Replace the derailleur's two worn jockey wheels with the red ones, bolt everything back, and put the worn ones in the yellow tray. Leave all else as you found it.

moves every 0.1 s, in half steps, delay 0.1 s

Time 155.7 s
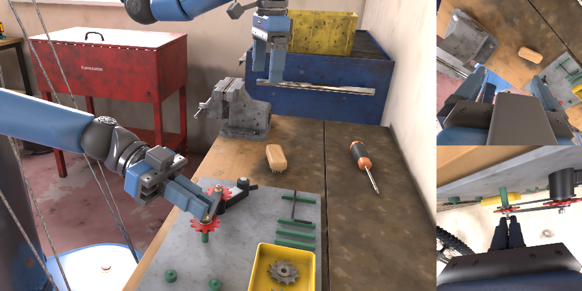C526 R497581358582526449552500585008e378530379 L527552444500600500526500403094e455516471

hold
R500500500
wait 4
R500498500499500498509
hold
hold
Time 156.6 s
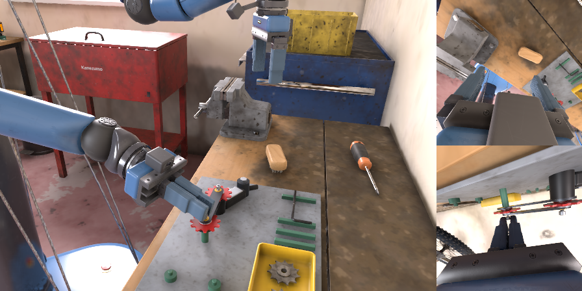C526 R497582357582526449552500585008e378530379 L527552444500600500526500403094e455516471

hold
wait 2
R500498500
R500494500
R498488501
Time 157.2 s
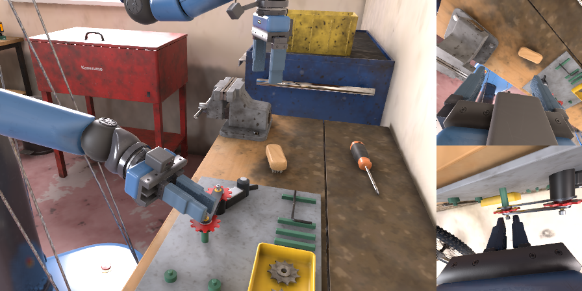C526 R497581357582526449552500585017e378530379 L527552444500600500526500403094e455516471

R498484501501500502500
R500484500502500503500
R499486498504500507500
R499490498508500514500
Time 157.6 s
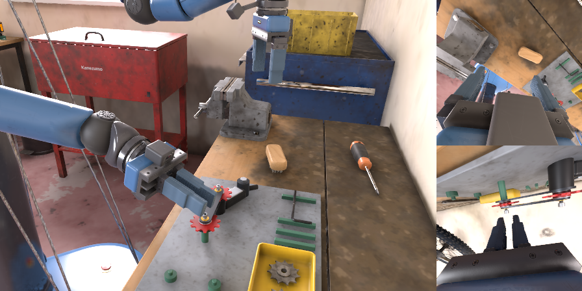C526 R497578358582527449552500585017e377530379 L527552444500600500526500403094e455516471

R500496500511500519500
R500498500517500525500
R500498500520500530500
R500500500521500534500
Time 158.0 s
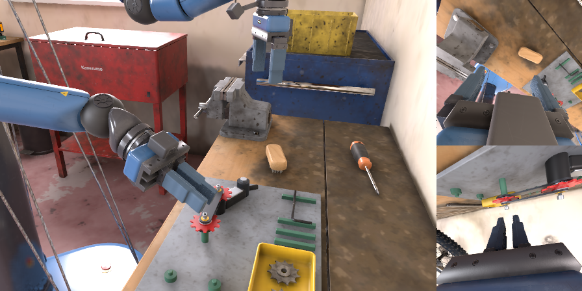C526 R497577357577543452553500585017e375530380 L527552444500600500526500403094e455516471

R499500503521498539500
R498502504517492544500
R499502503511482549500
R499500503503468555500
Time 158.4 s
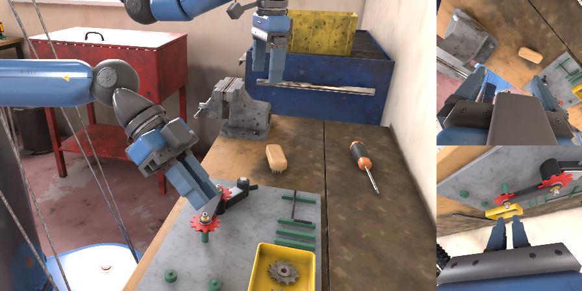C526 R497577357562569462550503586017e381531382 L527552444500600500526500403094e455516471

R499498503496454556500
R497500502495438557500
R497502502493426558497
R498500501497420553500
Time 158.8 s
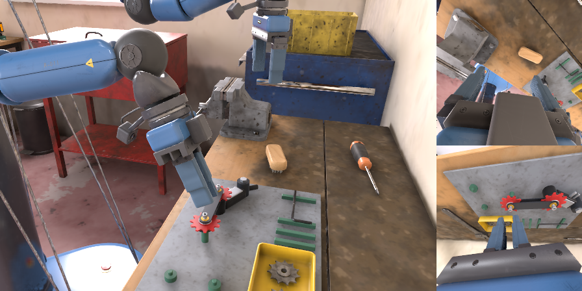C526 R497577358539590478514518597017e395533382 L527552444500600500526500403094e455516471

R498498501501416548500
R497500499503414540500
R496500500504414533500
R497498502504414526500
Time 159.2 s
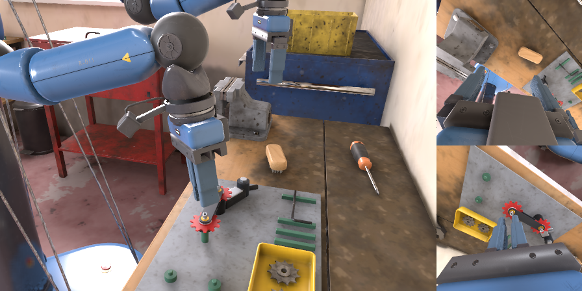C526 R497577358513599493449513585014e412533379 L527552444500600500526500403094e455516471

R498498501504414519500
R497500499503414510500
R498500501502414503500
R498502501501412502500
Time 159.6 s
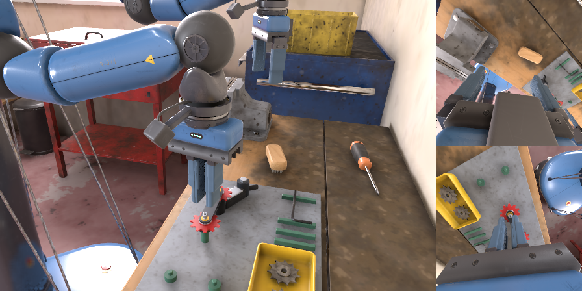C526 R496577358501600500407501536014e419532377 L527552444500600500526500403094e455516471

R498504501500412500500
R500508500499414498500
R500510500500414500500
R498510501500416500500
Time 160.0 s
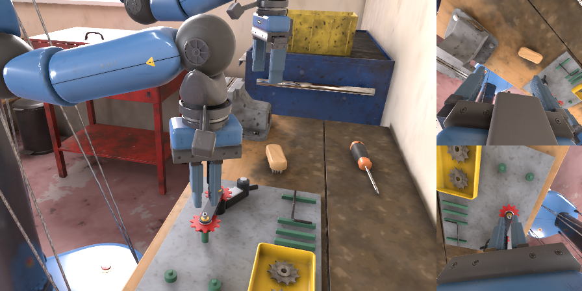C526 R496578358500600500404500471014e419532377 L527552444500600500526500403094e455516471

R500510500500418500500
R500510500500428500500
R500508500500444500500
R498506501500462500500
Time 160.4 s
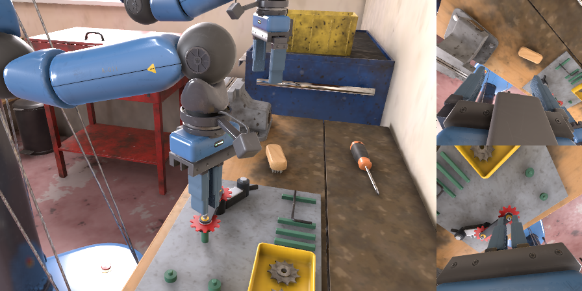C526 R496581358500600500438500422014e419532377 L527552444500600500526500403094e455516471

R500502500500476500500
R500500500
hold
hold
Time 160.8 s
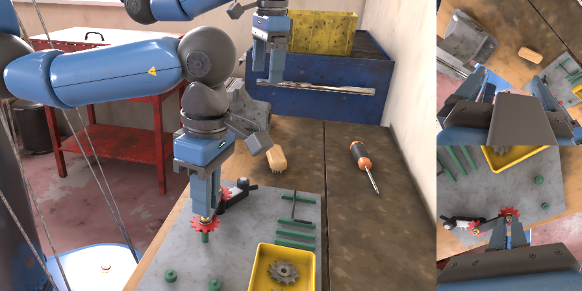C526 R496581358499600500455500411014e419532377 L527552444500600500526500403094e455516471

R500504500
R500508500
R500512500
R498514501
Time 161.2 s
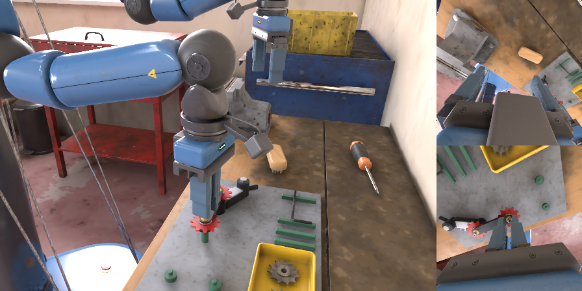C526 R496583358500600500454500411014e419532377 L527552444500600500526500403094e455516471

R497512499
R500510500499500498486
hold
hold
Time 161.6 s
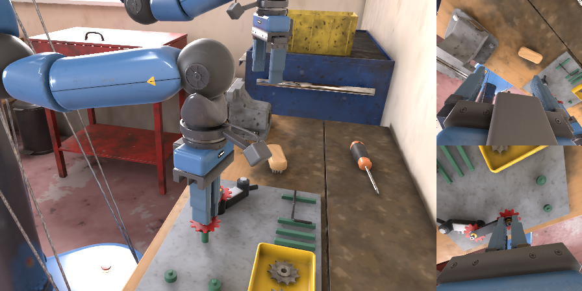C526 R496585358500600500454500411014e418532377 L527552444500600500526500403094e455516471

hold
hold
hold
R498500501500508500500
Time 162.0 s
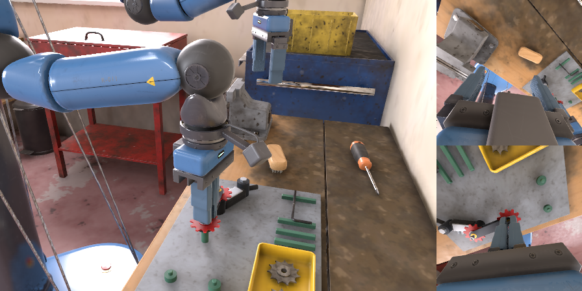C526 R496585358500600500454500411007e418532377 L527552444500600500526500403094e455516471

R498500501500548500500
R498500501500594500500
R498500501500614500500
R500500500500618500500
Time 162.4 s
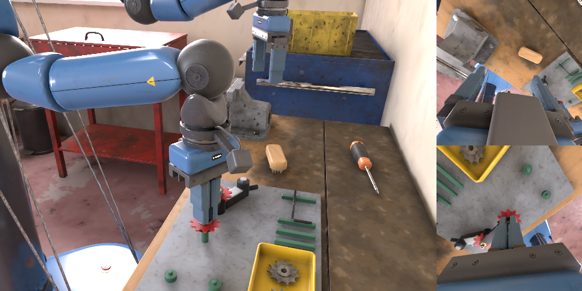C526 R496585358500600499419500442007e418532377 L527552444500600500526500403094e455516471

R500500500500618500500
R500500500500618500500
R500500500500618500500
R500500500500618500500
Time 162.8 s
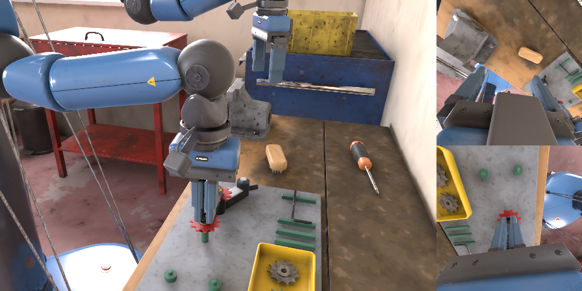C526 R496585358500600500404500527007e418532377 L527552444500600500526500403094e455516471

R500500500500618500500
R500500500500620500500
R500500500500620500500
R500500500500618500500
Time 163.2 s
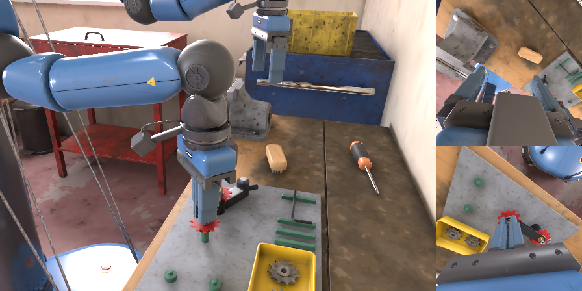C526 R496585358500600500461500592007e419532377 L527552444500600500526500403094e455516471

R500500500500618500500
R500500500500618500500
R500500500498618501500
R500500500498620501500
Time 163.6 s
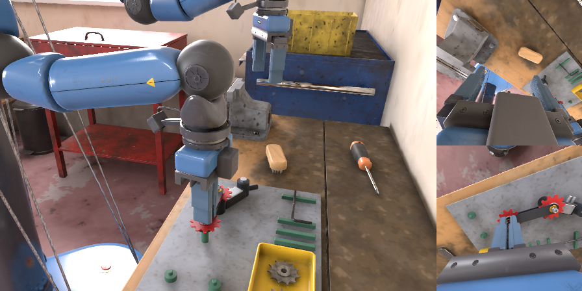C526 R496585358500600500547500588007e418532377 L527552444500600500526500403094e455516471

R500500500500618500500
R500500500499618498500
R500500500499618498500
R500500500500618500500
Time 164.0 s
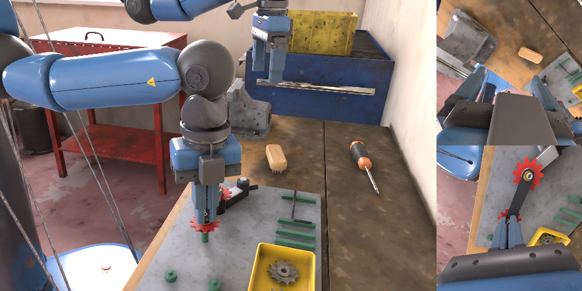C526 R496586358500600500598500518007e418532377 L527552444500600500526500403094e455516471

R500500500500618500500
R500500500500620500500
R500500500500620500500
R500500500500618500500
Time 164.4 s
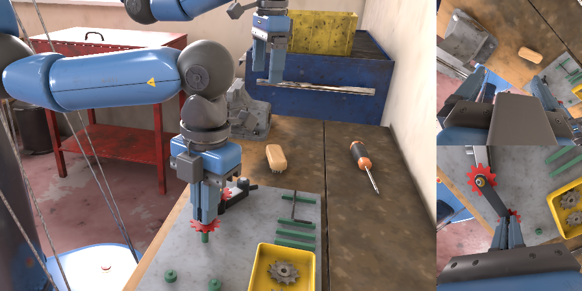C526 R496586358500600500575500434007e418532377 L527552444500600500526500403094e455516471

R500500500500618500500
R500500500500610500510
R500500500500568500506
R500500500500524500500
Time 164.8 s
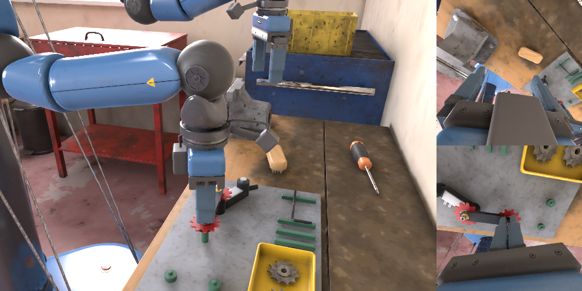C526 R496586358500600500503500400007e418532377 L527552444500600500526500403094e455516471

hold
hold
hold
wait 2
R498498501500452500500
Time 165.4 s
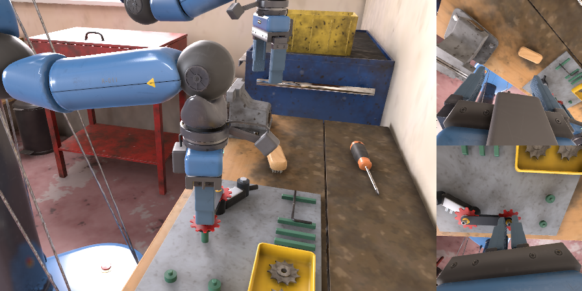C526 R496586358500600500499500400013e418532377 L527552444500600500526500403094e455516471

R498498501500402500500
R500500500500382500500
R500500500500382500500
R500500500500382500500
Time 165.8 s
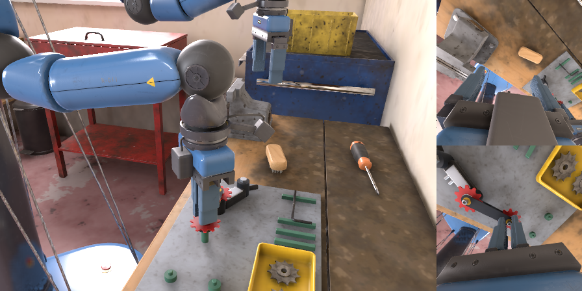C526 R496586358500600500554500416013e418532377 L527552444500600500526500403094e455516471

R500500500500380500500
R500498500500382500500
R499498498500382500500
R497500499500382500500
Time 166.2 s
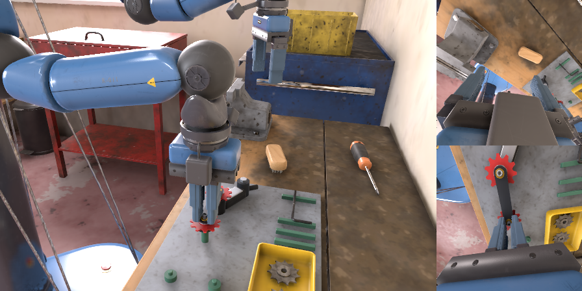C526 R496586358500600500599500490013e418532377 L527552444500600500526500403094e455516471

R498500501500382500500
R500498500500380500500
R500498500500380500500
R500500500501382502500
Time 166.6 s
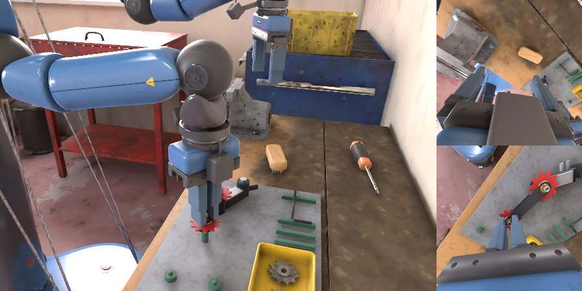C526 R496585358500600500570500572013e418532377 L527552444500600500526500403094e455516471

R500500500501382502500
R500498500500382500500
R500500500500382500500
R498500501500382500500
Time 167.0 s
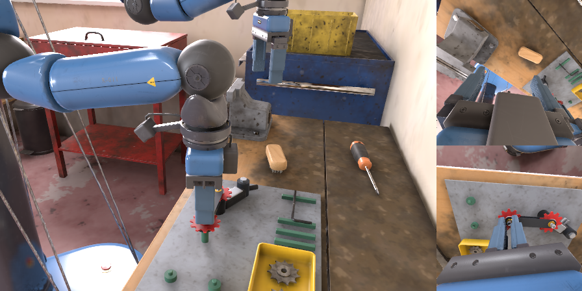C526 R496585358500600500488500599013e418532377 L527552444500600500526500403094e455516471

R500498500500382500500
R500498500500382500500
R500500500500382500500
R498500501500382500500
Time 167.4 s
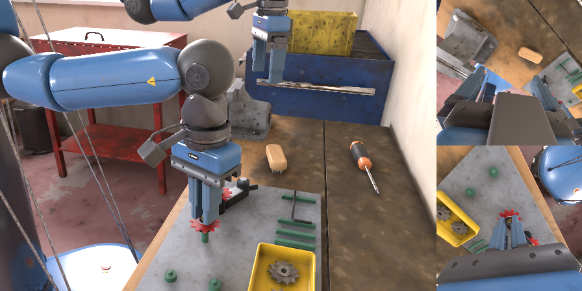C526 R496585358500600500415500553013e418532377 L527552444500600500526500403094e455516471

R498500501500380500500
R500500500500380500500
R500498500500382500500
R500498500500382500500
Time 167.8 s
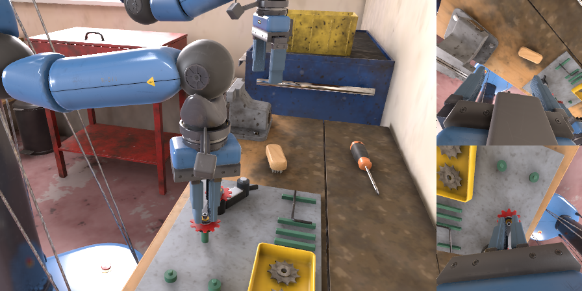C526 R496586358500600500406500466013e418532377 L527552444500600500526500403094e455516471

R500500500500390500487
R500500500500432500500
R500500500500476500500
hold
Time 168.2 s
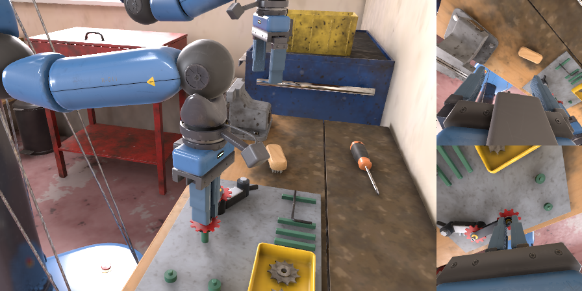C526 R496585358500600500453500412013e418532377 L527552444500600500526500403094e455516471

hold
hold
R500498500500508500500
R500498500500550500500
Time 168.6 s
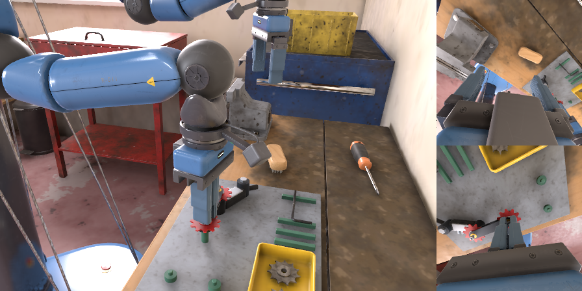C526 R496585358500600500455500411007e418532377 L527552444500600500526500403094e455516471

R500498500500594500500
R500498500500614500500
R500498500500618500500
R500498500500618500500
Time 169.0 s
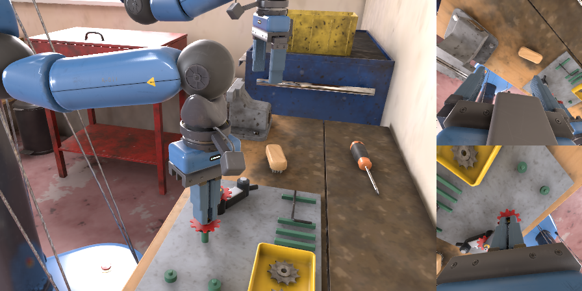C526 R496586358500600500413500451007e418532377 L527552444500600500526500403094e455516471

R500498500500618500500
R500498500500618500500
R500498500500618500500
R500498500500618500500
